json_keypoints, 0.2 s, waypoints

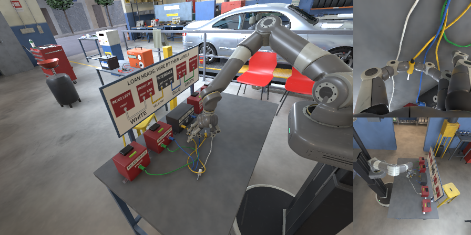R 525 22 33, 8 -2 -100, 86 51 6, 9, tips 0 -19 157, 30 103 172, 0 13 160, -30 103 173. Base. Camera 286 685 679, 44 -69 -58, -87 -49 -8
{"arm": {"points": [515.2, 23.9, 153.0, 512.6, 14.2, 32.6, 537.3, 28.9, 34.3], "thumb": [0.0, -18.6, 157.2], "index": [30.3, 103.0, 172.4], "middle": [0.0, 13.4, 159.7], "ring": [-30.3, 102.6, 172.8]}, "base": [0.0, 0.0, 0.000]}

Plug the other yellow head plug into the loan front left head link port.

{"arm": {"points": [500.9, 14.0, 190.9, 512.1, 7.8, 71.1, 528.1, 19.5, 73.7], "thumb": [0.0, -8.1, 151.8], "index": [30.3, 97.2, 175.0], "middle": [0.0, -3.8, 149.3], "ring": [-30.3, 98.0, 175.3]}, "base": [0.1, 0.0, 0.000]}
